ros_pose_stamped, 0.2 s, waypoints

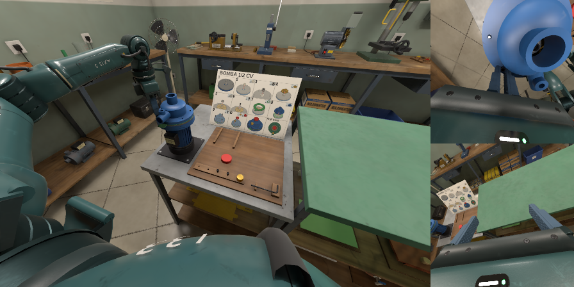R 214 -502 483, 86 4 -50, -4 -99 -14, 110. L 496 420 209, 0 -1 -100, -59 -81 1, 9. Base. Head 20 42. Camera 107 29 495, 69 26 -67, 35 -94 0
right_pose: {position: {x: 0.2139, y: -0.5022, z: 0.4827}, orientation: {x: -0.865, y: 0.051, z: -0.496, w: 0.054}}
right_gripper: {position: 0.1100}
left_pose: {position: {x: 0.4965, y: 0.4203, z: 0.2091}, orientation: {x: 0.951, y: -0.309, z: 0.002, w: 0.007}}
left_gripper: {position: 0.0091}
base: {forward: 0.0000, left: 0.0000, turn_left: 0.000}
head: {pan: 0.355, tilt: 0.741}

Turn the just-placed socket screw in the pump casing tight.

right_pose: {position: {x: 0.2141, y: -0.5019, z: 0.4829}, orientation: {x: -0.865, y: 0.051, z: -0.496, w: 0.054}}
left_pose: {position: {x: 0.4989, y: 0.4238, z: 0.2081}, orientation: {x: 0.839, y: -0.544, z: 0.004, w: 0.004}}
left_gripper: {position: 0.0000}
base: {forward: 0.0001, left: -0.0003, turn_left: 0.000}
head: {pan: 0.353, tilt: 0.741}
